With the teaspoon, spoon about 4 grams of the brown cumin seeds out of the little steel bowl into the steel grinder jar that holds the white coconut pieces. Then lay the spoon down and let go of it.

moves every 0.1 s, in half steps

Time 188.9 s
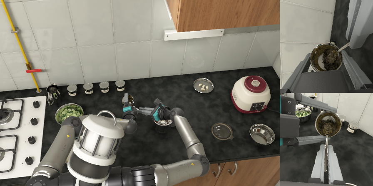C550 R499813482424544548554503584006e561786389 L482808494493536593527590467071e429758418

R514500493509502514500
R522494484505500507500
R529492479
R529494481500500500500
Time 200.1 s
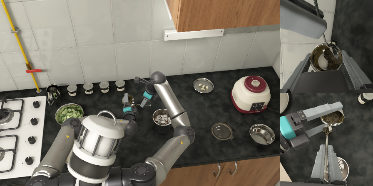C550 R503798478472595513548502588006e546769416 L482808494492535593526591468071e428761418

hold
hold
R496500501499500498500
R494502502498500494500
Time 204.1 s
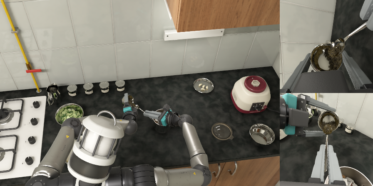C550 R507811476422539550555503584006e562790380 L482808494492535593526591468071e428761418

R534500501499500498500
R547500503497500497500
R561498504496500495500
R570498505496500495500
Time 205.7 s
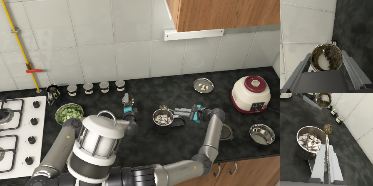C550 R546810478426548547527457586006e562783389 L482807494491533594523592470071e429761418

R500500500577450452500
R500500500578450452500
R500500500578448452500
R500500500578448452500
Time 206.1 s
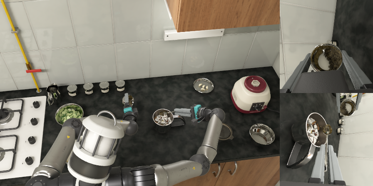C550 R546810478426549546474416547006e561785390 L482807494491533594523592470071e429761418

R498500501579450453500
R500500500573452455500
R500500500547470471500
R500498500511494494500
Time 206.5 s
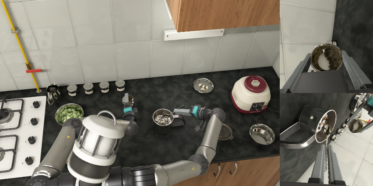C550 R546810478426549547445417499006e560787390 L482807494491533594523592470071e429761418

R500500500469520519500e505492496
R500500500437540539500
R500500500425550545500
R500500500422550548500
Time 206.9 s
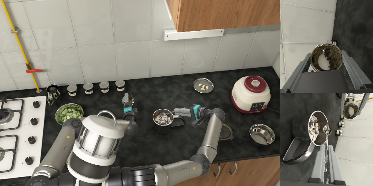C550 R546810478426549547477417551006e561785389 L482807494491533594523592470071e429761418

R500500500422550548500
R500500500427548545500
R495498498450534528500
R488496496475518509500
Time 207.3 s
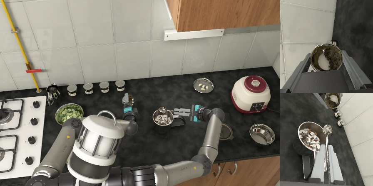C550 R545810478427550547517446583006e562784388 L482807494491533594523592470071e429761418

R477494495482514498500
R466490493477518495500e523478469
R457488492475520496500e524470472
R454486490473522497500
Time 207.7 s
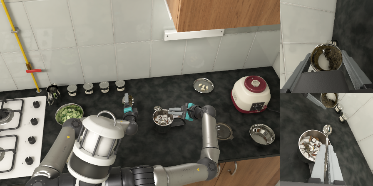C550 R537808477435560547527460588006e566780383 L482807494491533594523592470071e429761418

R453486493472522497500
R454486495473522495500
R452484496473522495500
R452482496473522497500
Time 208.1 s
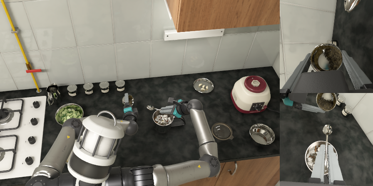C550 R526805476445572543541477588006e568774383 L482807494491533594523592470071e429761418

R451482498473522495500
R451484498473522495500
R449482499473522495500
R449482501473522495500
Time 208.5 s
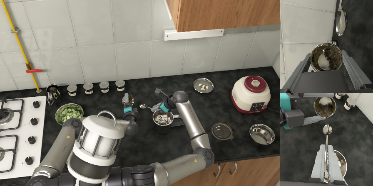C550 R515801475455582536555494583006e564775393 L482807494491533594523592470071e429761418

R453484506473520490500
R457486511475516488500
R465486514477512483500
R472488516480506479500
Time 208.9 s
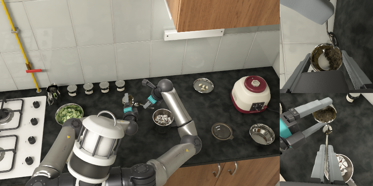C550 R506798478468592524564503577006e553774408 L482807494491533594523592470071e429761418

R480492515485504482500
R487494511492502488500
R495498504498500494500
R498500501
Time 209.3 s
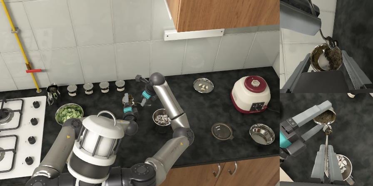C550 R504798480475595519565502576006e545772415 L482807494491533594523592470071e429761418

hold
hold
hold
hold
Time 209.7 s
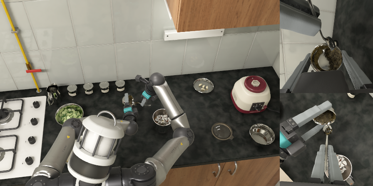C550 R504798480475595519564502576006e545772415 L482807494491533594523592470071e429761418

hold
hold
hold
R499500503497500499500
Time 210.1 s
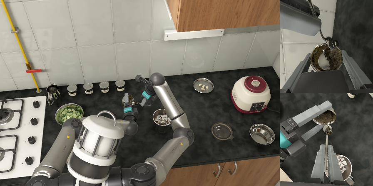C550 R504798480475595519564502576006e545772415 L482807494491533594523592470071e429761418

R497502503497500497500
R492504507495500493500
R490506508495500491500
R488506508495500491500
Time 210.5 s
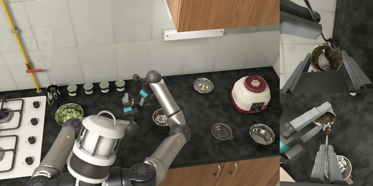C550 R502799481480597515564502576006e542771418 L482807494491533594523592470071e429761418

R486506509495500493500
R489504510496502495500
R486504509
R486506509
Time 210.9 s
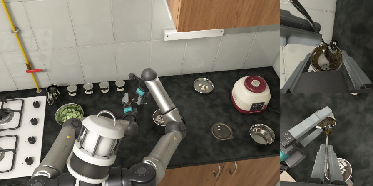C550 R499800483483598512565502576006e537770421 L482808494491533594523592470071e429761418

R488506508503500501500
R491508505508500510500
R496512501513500519500
R501516497519500523500
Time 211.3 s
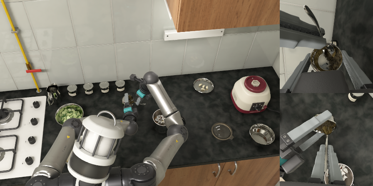C550 R498802484474594520565502576006e539773419 L482807494491533594523592470071e429761418

R503520497522500526500
R505522496521500529500
R505522496521498529500
R502522495522498528500
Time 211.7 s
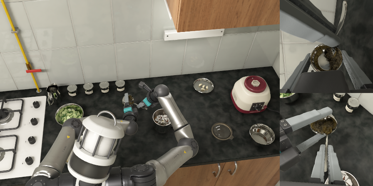C550 R499806483455582535564502577006e550781408 L482807495491533594523592470071e429761418

R501522496522500528500
R501522497520500527500
R499520498520500527500
R497520499521500529500e518522449
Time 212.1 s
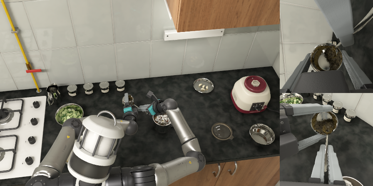C550 R499811483440565547563503577006e557787395 L482807495491533594523592470071e429761418

R496518501522500528500
R495516504522500528500
R495514504520500527500
R498508501518500521500
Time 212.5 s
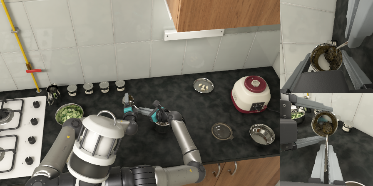C550 R498814483429543555563503578006e557794386 L483807494491533594523592470071e429761418

R506502498514498516500
R516496492508494510500 L498500501
R527492486501490502500
R532490483497490497500
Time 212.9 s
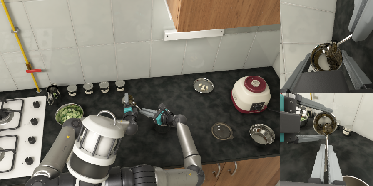C550 R503813481424537554558503581006e556797382 L482807494491533594523592470071e429761418

R532490483497490497500
R523492486497492497500
R514494493
R508496497499498498500
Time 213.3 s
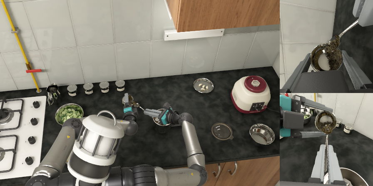C550 R507811479422539550555503584006e559794382 L482808494491533594523592470071e429761418

hold
R500500500
hold
hold
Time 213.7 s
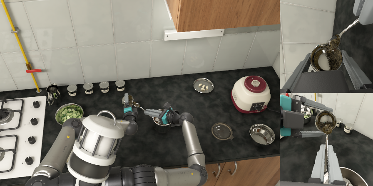C550 R507811479422539549555503584006e559794382 L482808494491533594523592470071e429761418

hold
hold
hold
hold
hold
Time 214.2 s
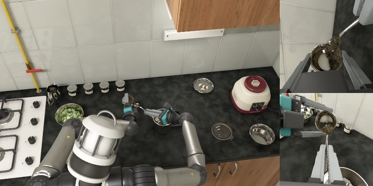C550 R507811479422539549555503584006e559794382 L482808494491533594523592470071e429761418

hold
hold
hold
R502500499
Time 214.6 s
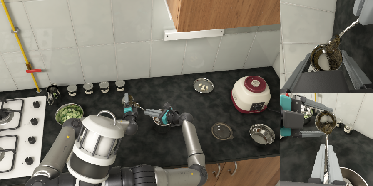C550 R507811479422539549554503584006e559794382 L482808494491533594523592470071e429761418

R508500499
R517500500
R532500500499500498500
R544500499497500497500
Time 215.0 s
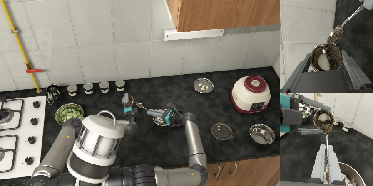C550 R512811478423540549555503584006e559793382 L482808494491533594523592470071e429761418

R557500499496500495500
R568498502
R572498500498500494500
R570498501496500495500
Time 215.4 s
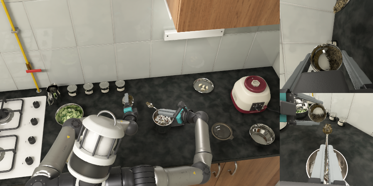C550 R527811478424544548555503584006e561790383 L482808494491533594523592470071e429761418

R570498501496500495500 L500500500501500502500
R568500502496500495500
R561500500498500494500
R549498502499500496500 L500498500503500501500
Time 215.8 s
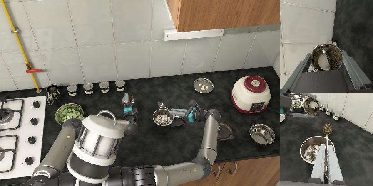C550 R542810478426547547555503584006e562785386 L482807495491532594522593470071e429761418

R534500501
R522500501502498495500 L500500500
R511500500526484483500
R503500501550468468500
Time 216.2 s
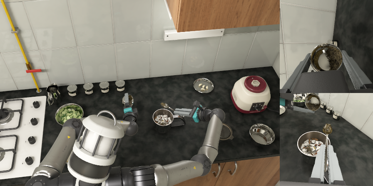C550 R546810478426548547547486587006e562784389 L482807494491531595522593471071e429761418

R500500500567456460500
R500500500575450455500
R500500500578450452500
R500500500578450452500
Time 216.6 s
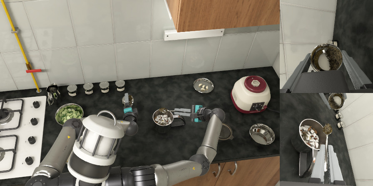C550 R546810478426549547500431572006e560786390 L482807494491531594522593471071e429761418

R500500500578450452500
R500500500579448453500
R500500500578448452500
R498500501573452455500
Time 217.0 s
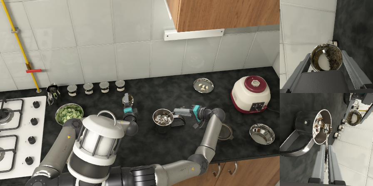C550 R546810478426549547452413514006e559787391 L482807495491531594522593471071e429761418

R500500500545472472500
R500500500511494494500
R500500500471520519500
R500500500437540539500e507492495
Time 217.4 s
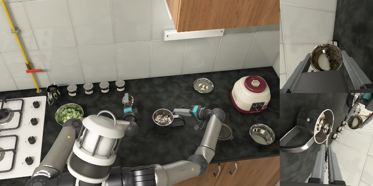C550 R546810478426548547455413519006e559788391 L482807495491531594522593471071e429761418

R500500500423550546500
R502498499422550548500
R500500500422550548500
R500500500427548545500
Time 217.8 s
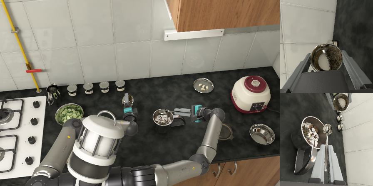C550 R546810478426549547503434575006e560786390 L482807495491531594522593471071e429761418

R493498498450532528500
R486496496475516509500
R475494496482512498500
R466490493479514495500
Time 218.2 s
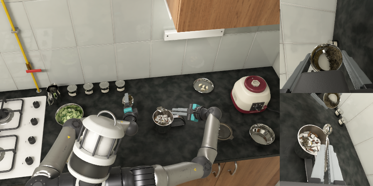C550 R542809478430554546519452586006e562785387 L482807495491531594522593471071e429761418

R459488491477518493500
R453486493473518495500e518472485
R451486494473518495500
R451484494472518493500
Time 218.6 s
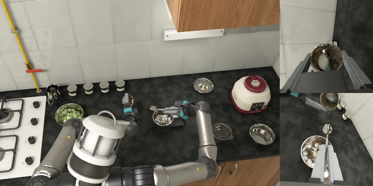C550 R531807476439567543530468590006e566780384 L482807495491531594522593471071e429761418

R451484494472518493500
R452484496473520495500
R451484498473520495500
R449482499472518493500
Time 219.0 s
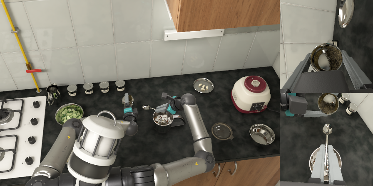C550 R520803475448578536542486590006e564777390 L482807494491531594522593471071e429761418

R449482501472518493500
R449484501472518493500
R454486503475516490500
R458486506478512484500
